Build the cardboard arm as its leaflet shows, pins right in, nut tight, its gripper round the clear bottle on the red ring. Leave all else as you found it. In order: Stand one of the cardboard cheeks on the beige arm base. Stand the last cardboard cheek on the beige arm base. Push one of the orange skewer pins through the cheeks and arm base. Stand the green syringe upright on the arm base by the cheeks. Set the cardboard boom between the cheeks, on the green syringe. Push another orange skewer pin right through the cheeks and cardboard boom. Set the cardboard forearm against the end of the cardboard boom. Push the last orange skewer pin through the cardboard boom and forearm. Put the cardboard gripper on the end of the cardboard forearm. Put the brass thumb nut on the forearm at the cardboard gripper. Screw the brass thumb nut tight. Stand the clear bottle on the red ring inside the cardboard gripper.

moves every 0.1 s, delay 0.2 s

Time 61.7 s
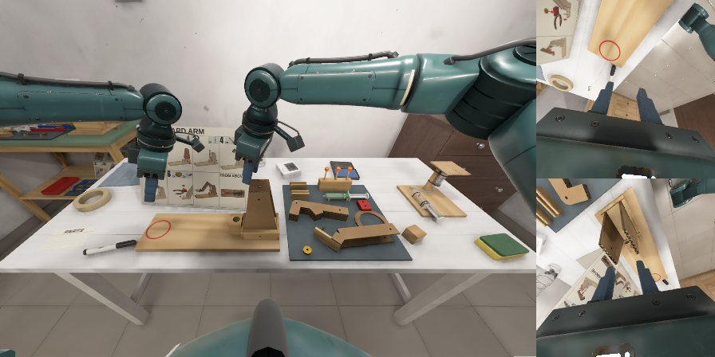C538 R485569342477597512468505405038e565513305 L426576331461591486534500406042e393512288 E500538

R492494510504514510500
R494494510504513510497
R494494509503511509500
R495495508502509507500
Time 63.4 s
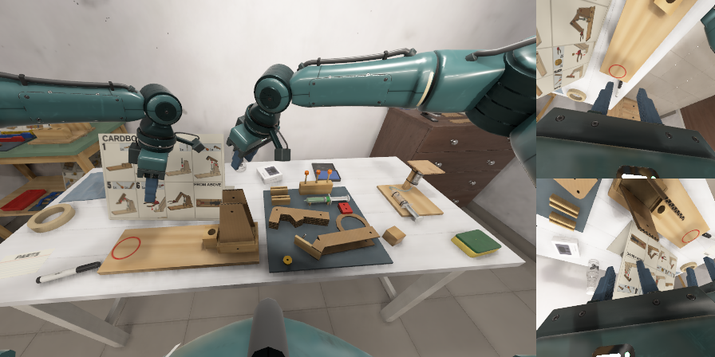C538 R479565350461587532438500422038e567511303 L426577331462591486534500406042e390513285 E500538

B537464457
B536465458
B534467460
B530471465
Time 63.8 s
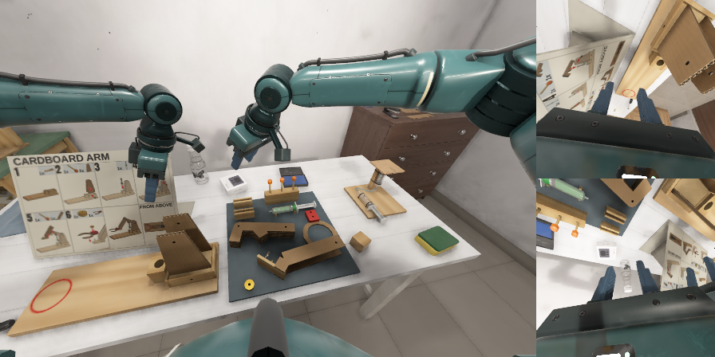C538 R479565350461587531438500422038e566511303 L426576331461591486534500406042e390512284 E500538

B525475470
B520480476
B516485482
B509492490
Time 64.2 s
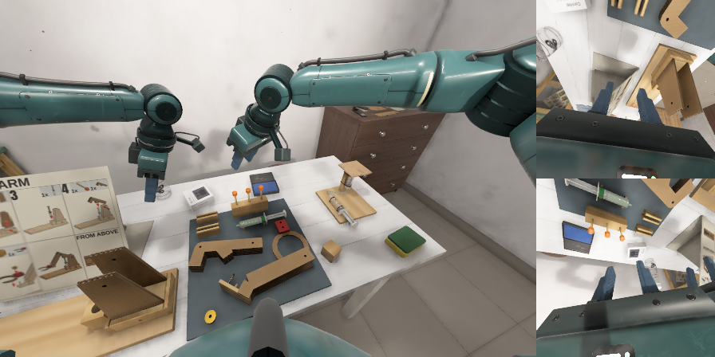C538 R479565350461586531438500422038e568511303 L426576331461591486534500406042e391512285 E500538

hold
hold
hold
hold
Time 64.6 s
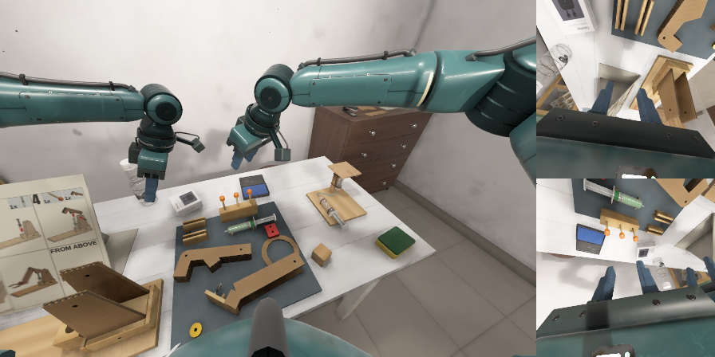C538 R479565350461586531438500422038e570511304 L426576331461591486534500406042e393512288 E500538

hold
hold
R500508505
R501517511
